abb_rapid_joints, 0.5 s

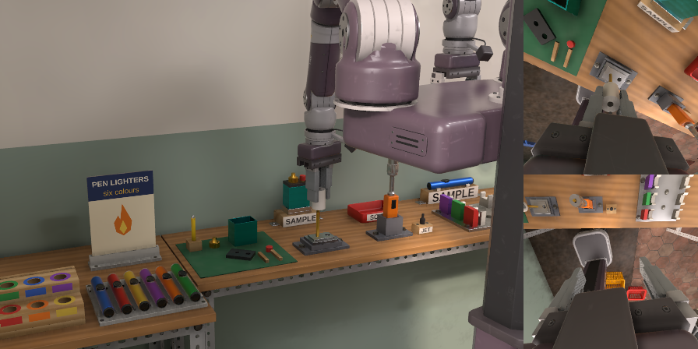R joints 15 9 23 134 0 15 -15, 294 -252 1126, 0 0 -100, 0 -100 0, 94. L joints -26 58 24 78 1 20 33, 443 4 930, 0 -1 -100, 14 -99 1, 27. Torso joints 903. Base. Camera -730 900 1408, 81 -51 -28, -54 -84 0
T_ROB_R: MoveAbsJ [15.0,8.5,22.6,133.5,-0.1,15.4,-14.9], vmax, fine, tool0;
T_ROB_R: g_MoveTo 94.0;
T_ROB_L: MoveAbsJ [-25.6,58.3,24.1,77.6,1.0,19.8,32.7], vmax, fine, tool0;
T_ROB_L: g_MoveTo 27.0;
Set_torso [903.5];
Set_base [0.0,0.0,0.0];

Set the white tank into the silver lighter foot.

T_ROB_R: MoveAbsJ [14.9,8.7,22.6,133.3,-0.1,15.5,-14.8], vmax, fine, tool0;
T_ROB_L: MoveAbsJ [-25.6,61.0,23.9,75.5,1.0,19.3,32.7], vmax, fine, tool0;
T_ROB_L: g_MoveTo 17.9;
